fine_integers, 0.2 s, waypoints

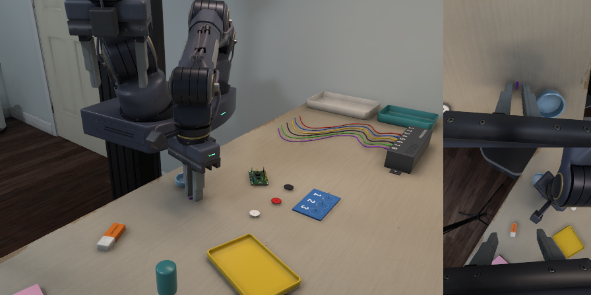R 305 -473 265, -7 11 -99, 84 54 0, 64. L 359 -352 12, 0 0 -100, -95 30 0, 15. Camera 740 -876 406, -47 78 -41, 85 52 1
30542,-47324,26516,-14553,-26483,-940,6362,35866,-35183,1206,18572,-25325,-67,1549

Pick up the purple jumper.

30549,-47332,26511,-14552,-26483,-944,6362,35838,-35224,1040,18585,-25315,-44,1249
